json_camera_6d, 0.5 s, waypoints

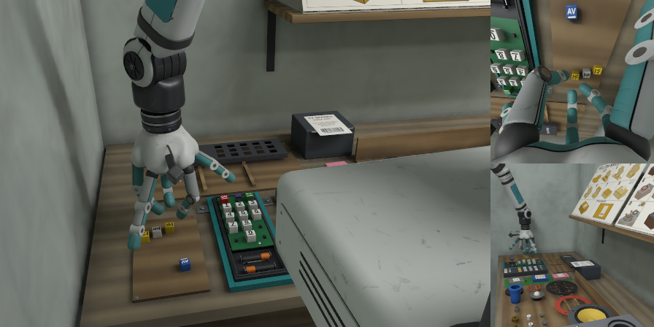R -124 73 751, 1 87 49, -80 -28 52, 26, tips 0 -21 147, 112 -36 129, 12 17 146, -12 17 147, -113 -36 129. Base. Camera 1289, 0 -89 -46
{"arm": {"position": [-0.124, 0.073, 0.751], "rotation": [-0.595, 0.401, -0.697, -0.804, -0.283, 0.523], "gripper": 0.026, "thumb": [0.000, -0.021, 0.147], "index": [0.112, -0.036, 0.129], "middle": [0.012, 0.017, 0.146], "ring": [-0.012, 0.017, 0.147], "little": [-0.113, -0.036, 0.129]}, "base": [0.000, 0.000, 0.000]}

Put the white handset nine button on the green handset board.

{"arm": {"position": [-0.146, 0.088, 0.752], "rotation": [-0.821, 0.301, -0.485, -0.569, -0.376, 0.731], "gripper": 0.026, "thumb": [0.000, -0.022, 0.147], "index": [0.112, -0.036, 0.129], "middle": [0.012, 0.016, 0.146], "ring": [-0.013, 0.017, 0.147], "little": [-0.113, -0.036, 0.129]}, "base": [0.000, 0.000, 0.000]}
